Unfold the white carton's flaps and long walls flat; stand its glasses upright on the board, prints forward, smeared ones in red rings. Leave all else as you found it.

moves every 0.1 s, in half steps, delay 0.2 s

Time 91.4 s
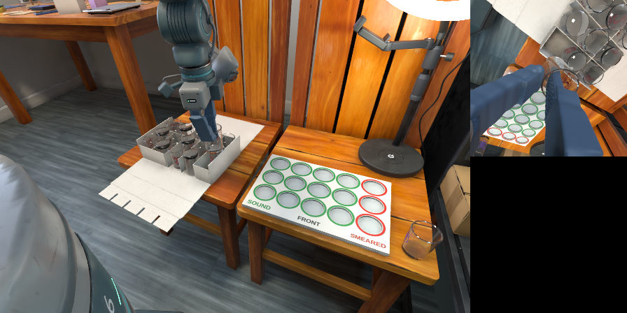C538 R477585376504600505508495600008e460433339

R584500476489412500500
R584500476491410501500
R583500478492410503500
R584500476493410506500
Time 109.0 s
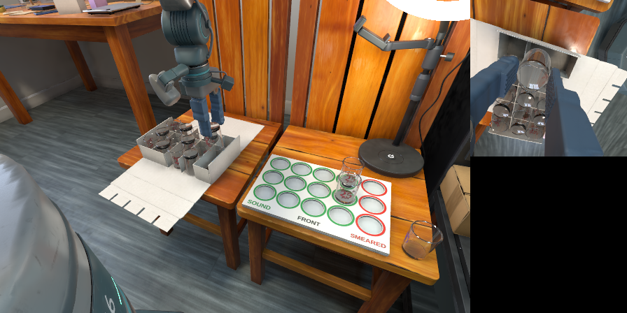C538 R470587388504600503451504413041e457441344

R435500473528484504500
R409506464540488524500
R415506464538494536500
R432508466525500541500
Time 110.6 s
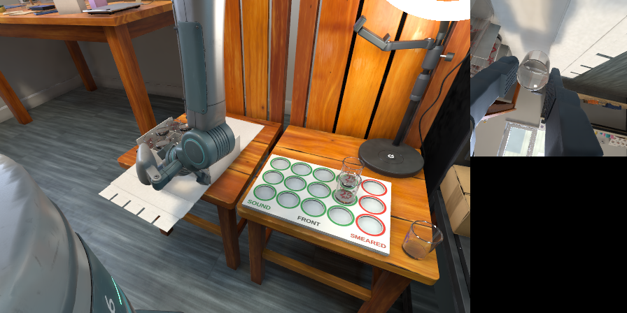C538 R436610370434564540448499414042e479473346

R514516490
R505506498501500498518
R501500498
hold
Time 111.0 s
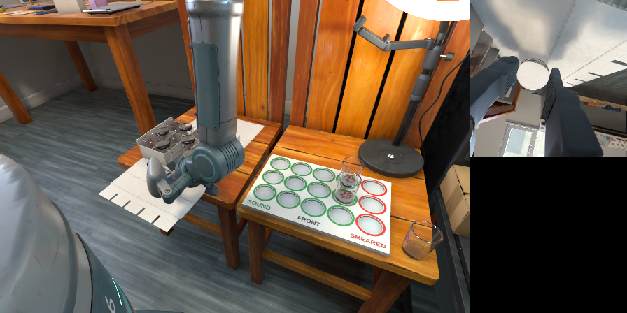C538 R440615368434564540448500415041e484479344

hold
hold
hold
hold
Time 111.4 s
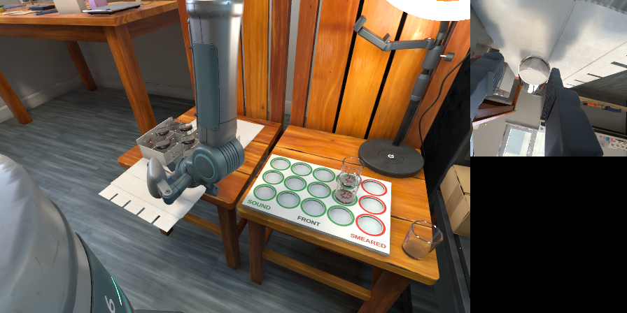C538 R440615367435564540448500414059e484479344

hold
R492500503485500477500
R485504505469500452500
R481502506461500434500
R484502503459500427500
R489500502462494426500
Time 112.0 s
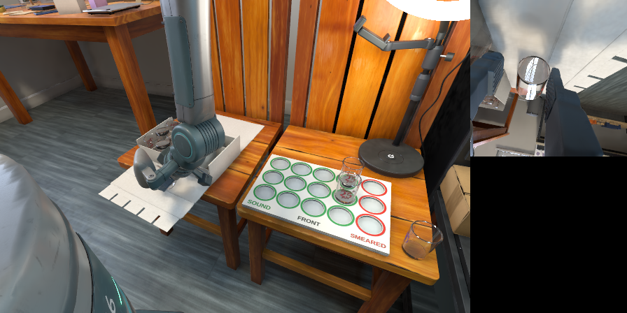C538 R438616368451582530448500415059e474471348

R493500502462488426500
R494498504461490428500
R492496503462494430500
R491496501460500431500
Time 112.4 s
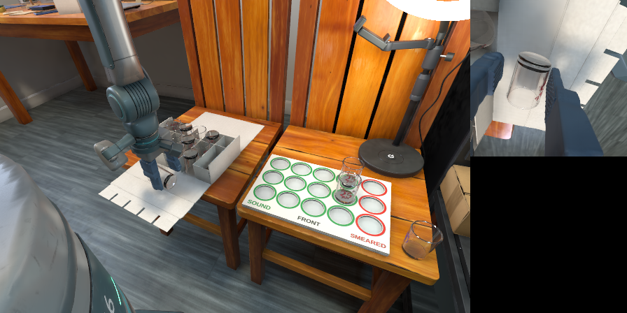C538 R436617369499600503453502412059e440458355

R495496502458502431500
R493494502458500431500
R495492502460496431500
R494492504465498435500
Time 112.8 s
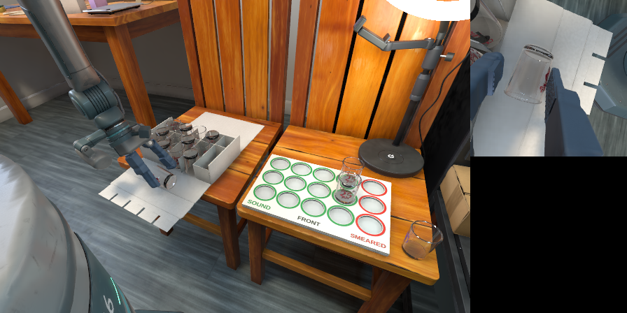C538 R435617370546585474453499412059e413469356

R495492502471502442500
R494492500478506451500
R494494500486508463500
R498496499493506480500
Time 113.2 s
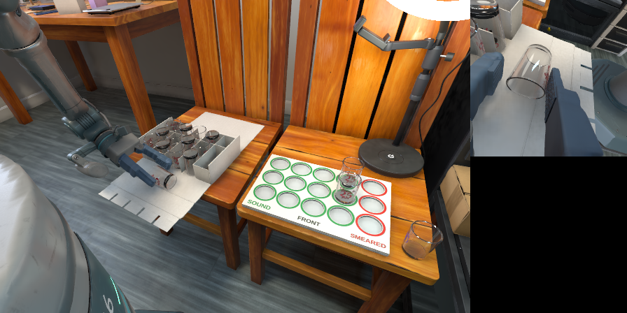C538 R433615371573554458452498412059e400497354

R501498498498502493500
hold
hold
R495500502500500500500
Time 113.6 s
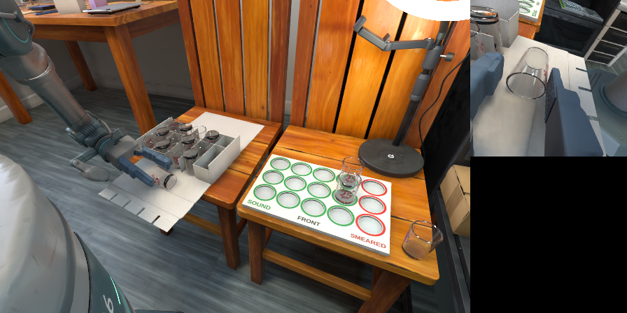C538 R432615371579538452448500415059e399512351

R492502505498500499483
R494502504
hold
hold
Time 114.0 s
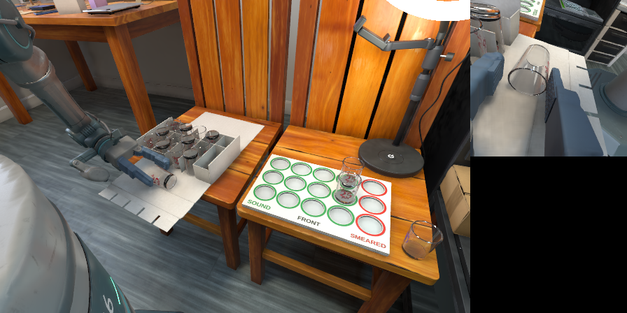C538 R431615372579537452448500414053e398514350

hold
hold
R501460498
R501422498
R504394500500504504500
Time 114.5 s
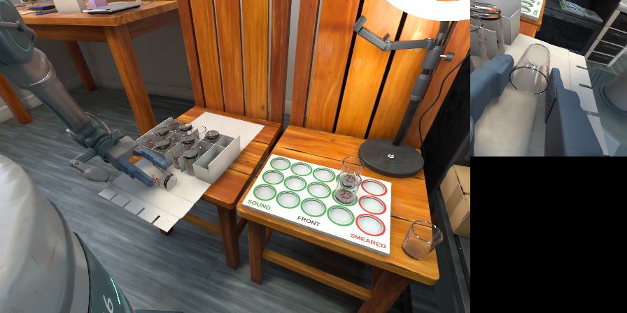C538 R431615372579537452448500414048e398515350

R518392498496510509500
R554416493489522528500
R590448489484534549500
R612474487487540563500
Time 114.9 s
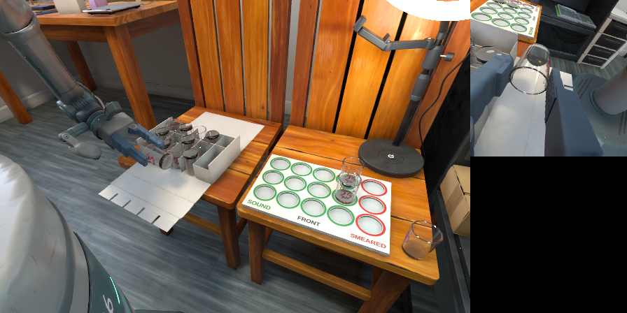C538 R434595372575541448445495417048e399492354

R618488489496538567500
R617492491508534565500
R616492492515532561500
R617492495526528557500
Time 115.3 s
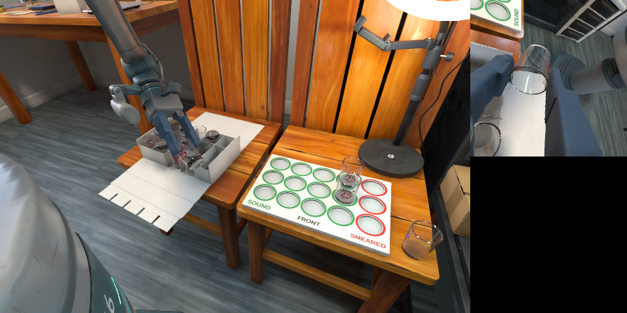C538 R458591370534563430435461435048e430475359

R618492498534526551500
R620490498541520543500
R621490501546516537500
R623490502549514529500
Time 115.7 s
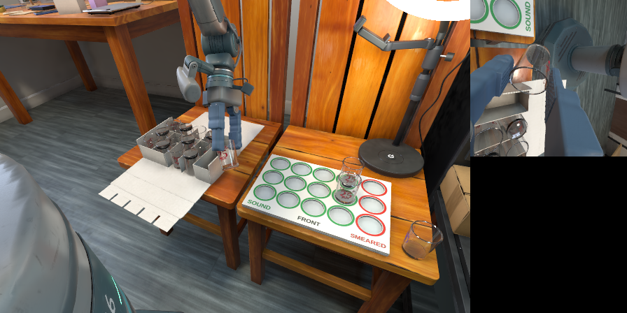C538 R483590369490581442441448438048e463465352

R625490502550510521500
R628490501551506511500
R627488503552504503500
R630488502553502496500
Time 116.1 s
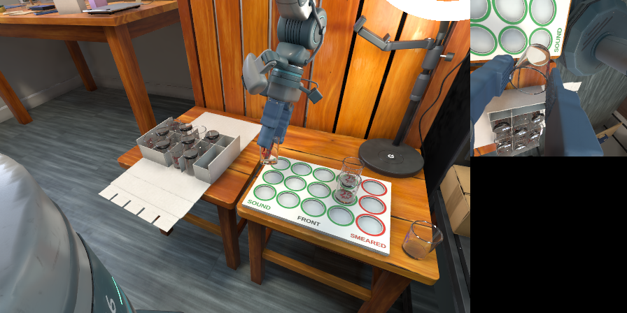C538 R510588370468591475445461426048e488459337

R625496502548500490500
R603522500538498489500
R570552501526498488500
R536570501514498492500
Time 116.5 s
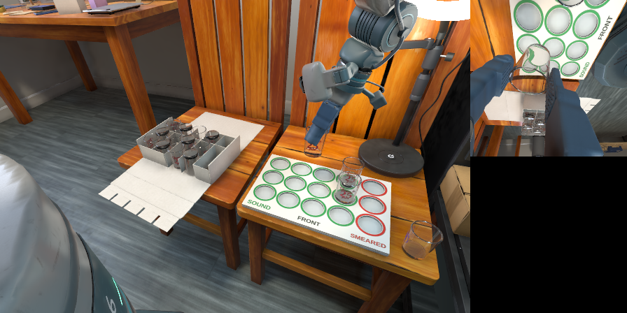C538 R537587370471595510444491418048e504457322

R508564501
R496540500
R496512500
hold
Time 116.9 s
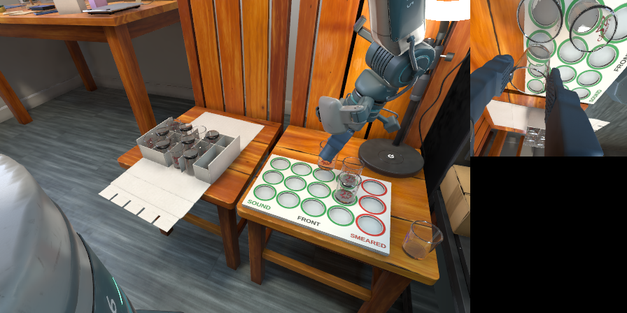C538 R544601370474595517444500417048e510468319

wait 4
R498498499
hold
hold
hold
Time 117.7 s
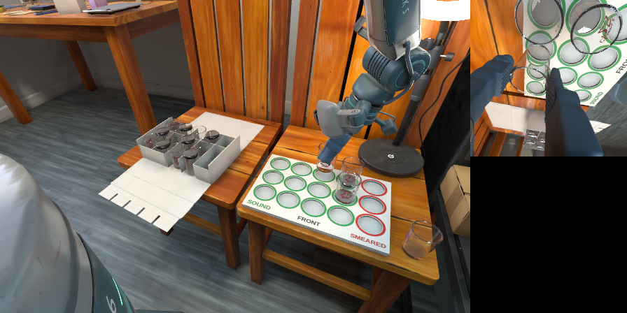C538 R544602371474595517444500417048e510470320

R500514496501502498500
R501532492501504498500
R500534494501504498500
R501518496
R499506497
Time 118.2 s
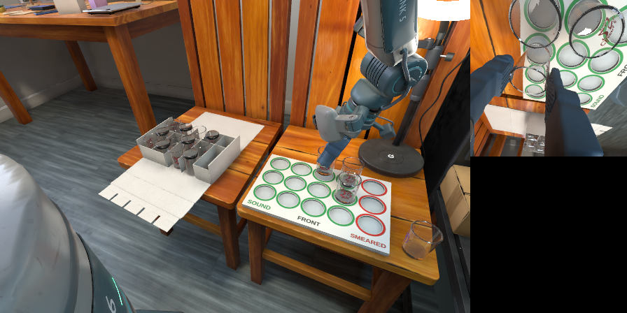C538 R544605370475595518443500418048e510472320

hold
hold
hold
hold
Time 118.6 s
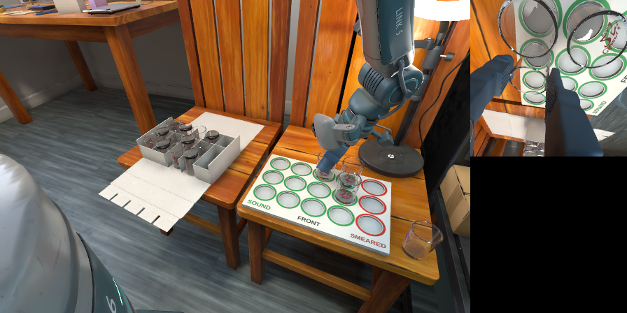C538 R544608370476595518443501418048e511474320

hold
hold
R500496500
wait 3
R501496498500500500510
R501496498500500500508
hold
hold
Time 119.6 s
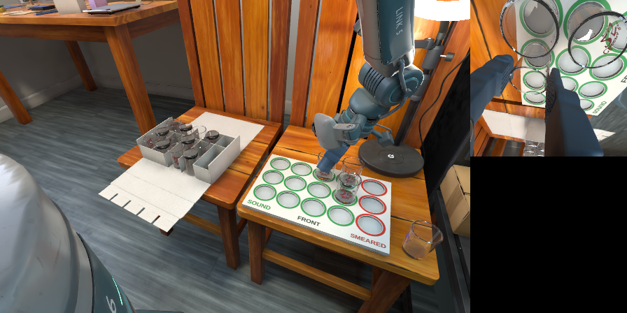C538 R544608370476595518443501418052e511475320

hold
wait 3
R497496497
R496488494
R495458496500502500500
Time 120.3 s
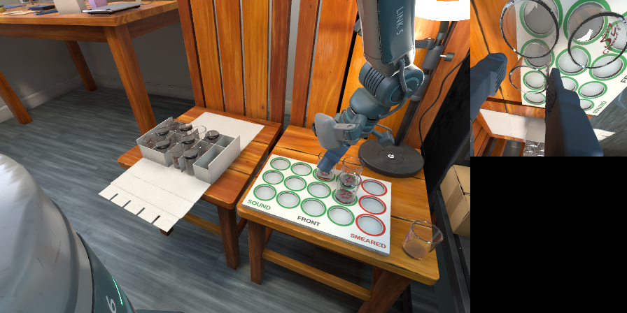C538 R544608370476595518443501418056e511475320

R489430500496508500500
R460434509486530503500
R427458513474554505500
R408482519470568506500
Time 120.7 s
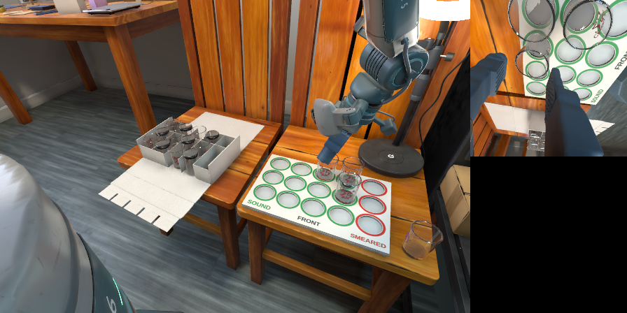C538 R542599370476596517438499421056e509467319

R404492522469574503500
R402500521472574500500
R403500519475574497500
R403498519478574496500
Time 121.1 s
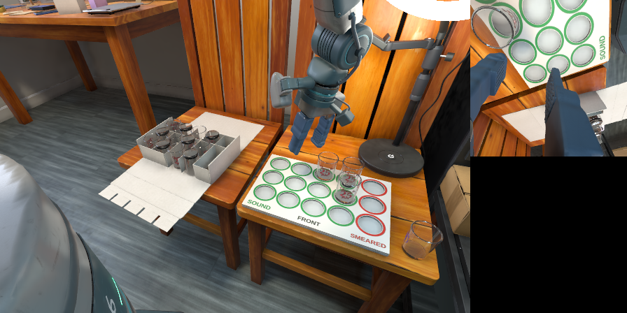C538 R523596374480598507409484463056e499456327

R402498521481574495500
R404498522483572494500
R405498520486572492500
R404498522491572490500
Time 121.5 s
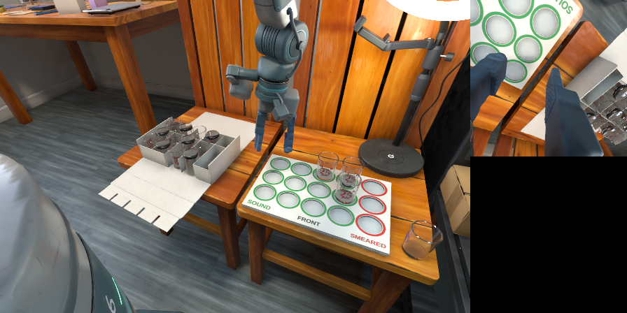C538 R502596379486599501402486517056e486451336

R404498523493572489497
R404500523497572492500
R405500524498572493489
R406502522503572493500
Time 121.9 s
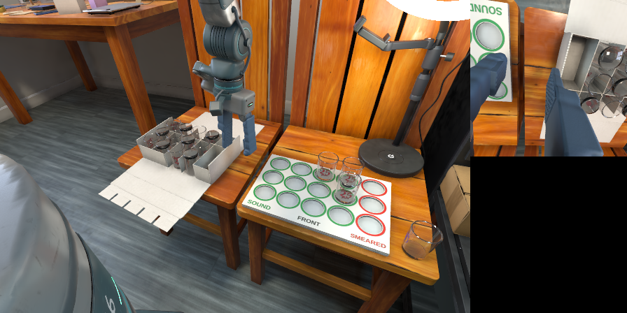C538 R482596384494600500424495565056e470448343

R404504523505572493487
R404506522505572498500
R406508522509572499490
R416508520510564502500
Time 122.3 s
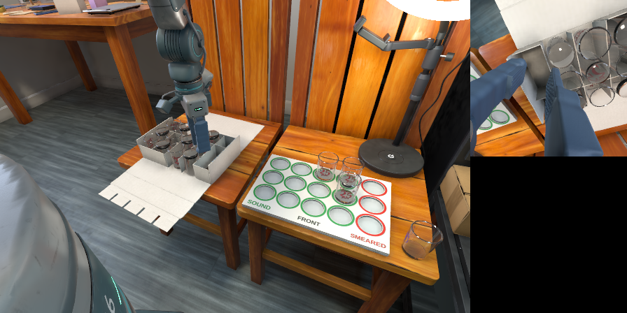C538 R462598389499600503466497594032e455446348

R429504518507552503500
R460500510506532502500
R486498503
hold
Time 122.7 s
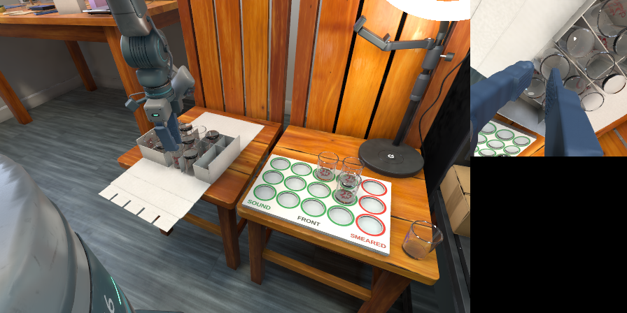C538 R445599393501600509508491599022e442447351

hold
R501520498
R503540497500498500500
R501546496
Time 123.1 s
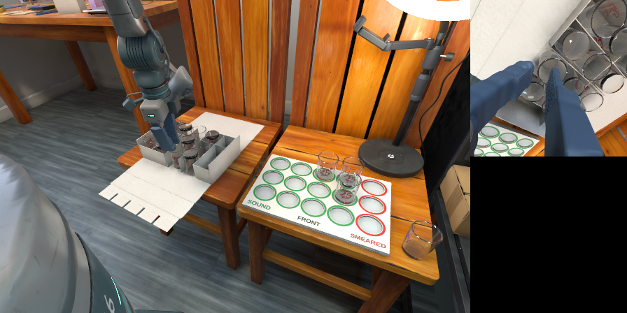C538 R445600393501600510510490599022e440447351

R501536498
R500522496
R499508491
hold
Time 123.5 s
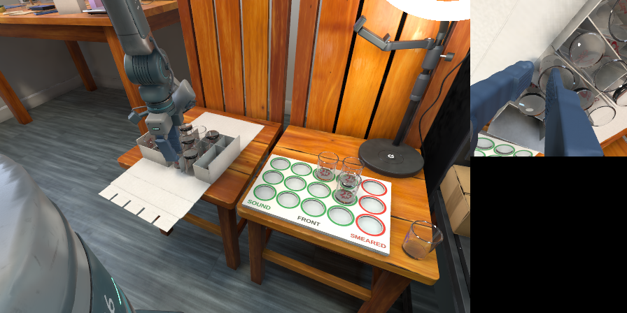C538 R445609393501600509510491599022e441455354

hold
hold
R500496500500500500485
hold
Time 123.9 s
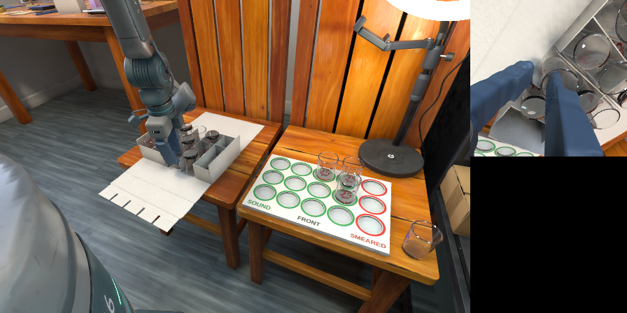C538 R445610392501600509510491599022e441456354

hold
hold
hold
hold
R499462497
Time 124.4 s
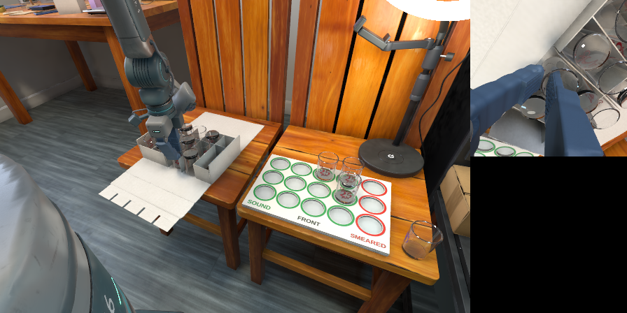C538 R445610392501600509510491599009e441456354

R501426498
R505402498500502500500
R518404492497504501500
R553426479496512500500
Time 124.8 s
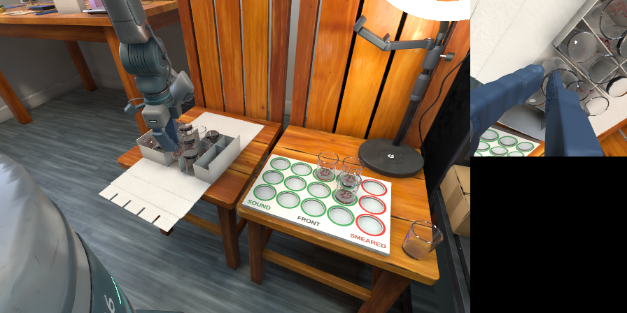C538 R445600392501600510510490599009e441449352

R587456467496520500500
R607482459496526500500
R612494457496528500500
R614500458496528500500
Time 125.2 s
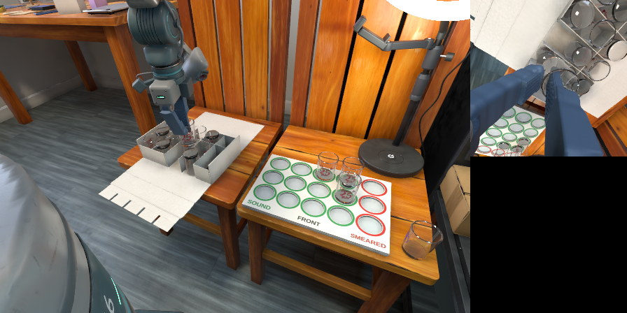C538 R458587387501600507520493598009e447437344

R614500458497528501500
R615500456498528499500
R615500456499526497500
R614500458499526497500
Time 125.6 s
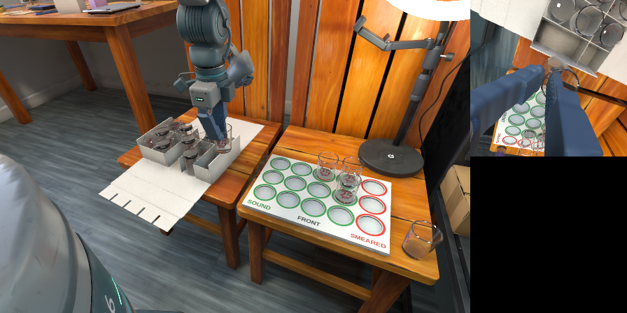C538 R483587379501600504540496591009e464437339

R616500458501526498500
R616500458501526496500
R616500458504526495500
R614500458504526495500
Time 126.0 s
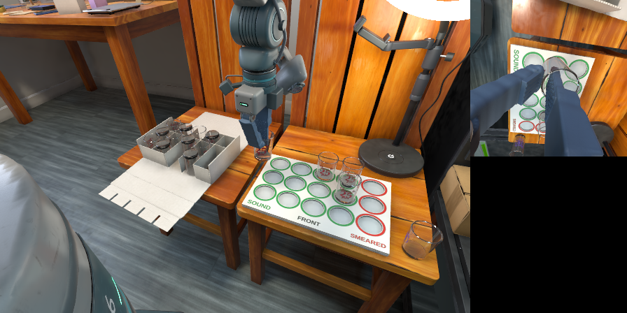C538 R508588370502600504557496582009e480438332

R612504459504524495500
R594522467502520494500
R569544475502514494500
R537558486
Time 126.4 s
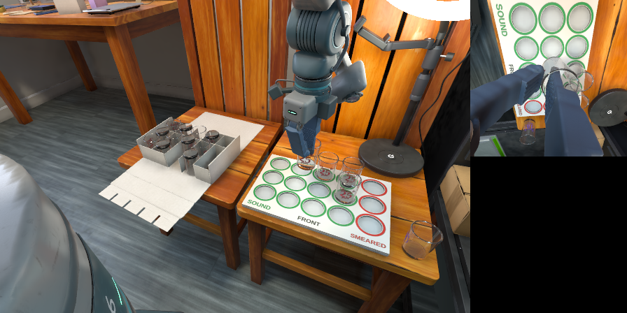C538 R532589361505600506571492570009e493442324

R511556493501502498500
R498536499
R498512499
hold
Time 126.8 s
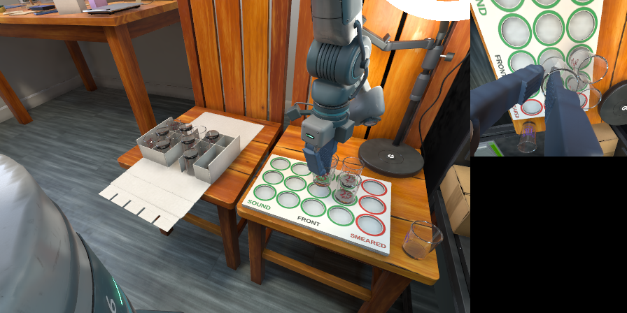C538 R539601359506600506574491567009e501452323

hold
R498514499501498498500
R496530499
R494532498501498498500
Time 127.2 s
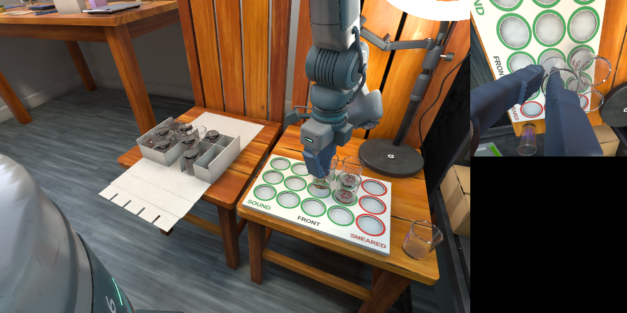C538 R539602359507600506574491567009e501454324

R498518499
R501506498
R501500498
R498496499502500501500
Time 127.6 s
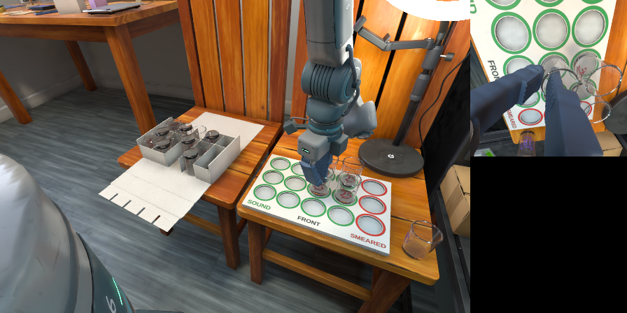C538 R538608359508599507573490568009e502458325

R498496499
hold
R501498498500500500508
hold
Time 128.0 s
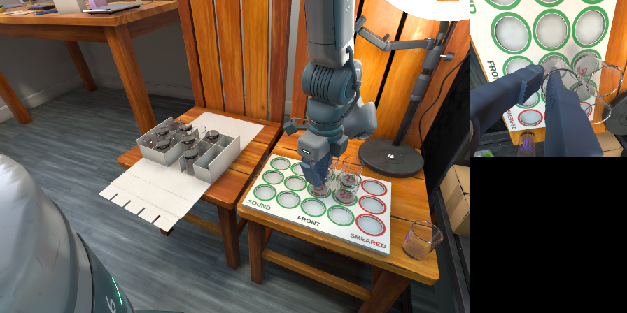C538 R538608359508599507573490568009e502459325

hold
hold
hold
hold
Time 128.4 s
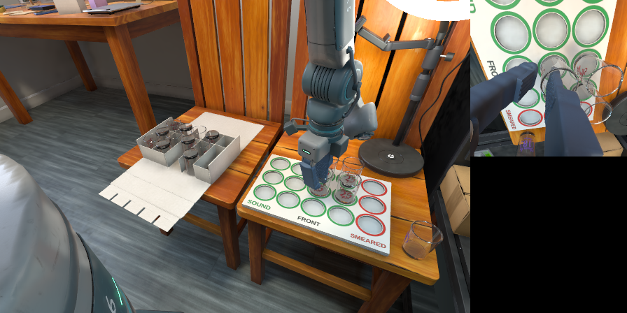C538 R538608359508599507573490568017e502459325

R502494501
R503486503
R501460503
R492436503500494500500
R462436511496474500500
R425454523493450502500
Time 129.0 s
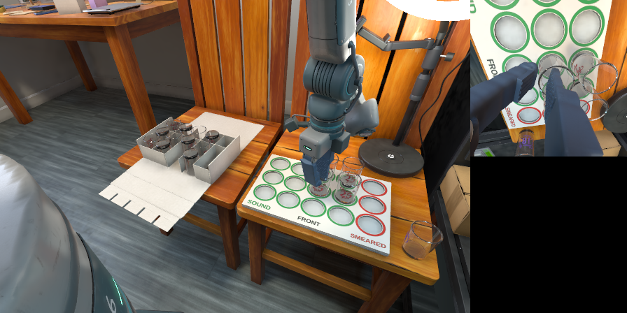C538 R539605360508599507573490568017e501456324

R400476533492432503500
R390490536492424503500
R385498538492420503500
R385498538492420503500
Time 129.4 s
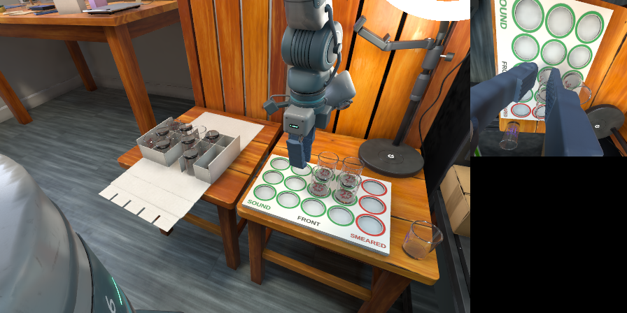C538 R525595364505600505548493588017e493446328

R386498536494418504500
R388496537497418503500
R388496537497418503500
R387498539499418504509
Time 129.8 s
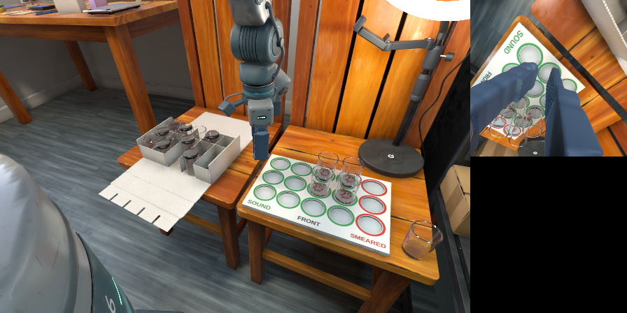C538 R501595372502600501490499600017e479445337

R387500539499418504500
R389502539499418502526
R389506539501420503500
R392508536501422503514
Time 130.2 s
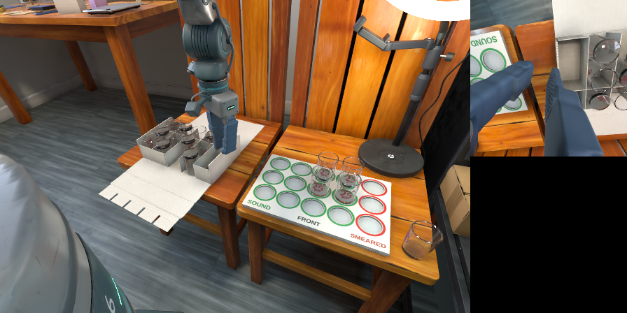C538 R477595381500600499435501576026e463444344

R411506531502434501500
R434504522502452501500
R466502511501474503500
R489500502
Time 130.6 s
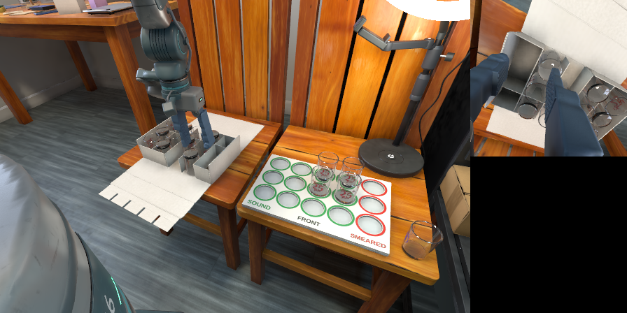C538 R455597389501600499404501529054e447446349

hold
hold
R500518500502502501500
R498540499
